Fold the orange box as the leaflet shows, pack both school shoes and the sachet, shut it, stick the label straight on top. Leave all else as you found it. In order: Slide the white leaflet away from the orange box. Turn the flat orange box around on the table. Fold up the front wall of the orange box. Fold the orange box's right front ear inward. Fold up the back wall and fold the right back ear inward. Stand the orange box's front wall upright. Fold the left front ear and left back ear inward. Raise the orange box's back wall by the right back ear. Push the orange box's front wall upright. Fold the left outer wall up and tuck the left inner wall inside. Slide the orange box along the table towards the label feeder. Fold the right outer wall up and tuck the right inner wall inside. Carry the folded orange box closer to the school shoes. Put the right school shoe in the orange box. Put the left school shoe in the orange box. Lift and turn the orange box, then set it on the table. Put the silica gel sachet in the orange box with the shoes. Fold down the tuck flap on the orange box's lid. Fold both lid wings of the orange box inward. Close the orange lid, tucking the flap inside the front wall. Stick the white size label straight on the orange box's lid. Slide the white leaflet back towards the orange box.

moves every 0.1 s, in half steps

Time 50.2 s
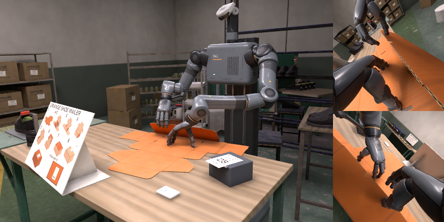C511 R496590602499600495473495404037t517521623i526575625m506575624r485575621e518567712 L516609572498600500587502451096t518511621i529394623m506392625r482393621e622555577

R525486578488480503500 Lt500496501
R514502597483476502500t499500500 Lt500496501m500501501
R489524593480474502500t499499500e534454620 Lt500496501
R457540575479470501500t499498500e505440595
R434542552480468500500t499497500e465430561
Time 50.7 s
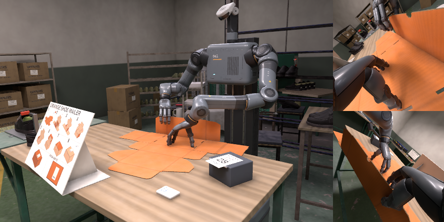C511 R496592623499598479496479402036t517522623i526575625m506575624r485575621e524556740 L516609572498600500587502451096t518509622i529394623m506392625r482393621e622555577

R437528516487470500500t499497500e441446515 Lt500498500
R455512483497472500500t499497501 Lm500502501
R480500454510472500500
R501494437519474502500 Lm500501500
R523486444521474506500
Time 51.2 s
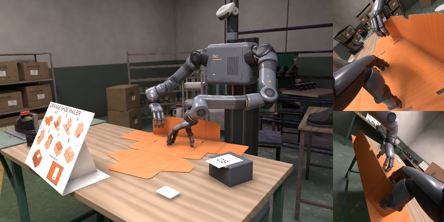C511 R487595618505598481522480405044t516514624i526575625m506575624r485575621e507549733 L516609572498600500587502451096t518508622i529394623m506393625r482393621e622555577

R543480460519474505500t500505499
R556480477516478505500
R560484488514482505500t501506499
R564492499509482505500t502506499
R563500506508484503500 Lm500501501
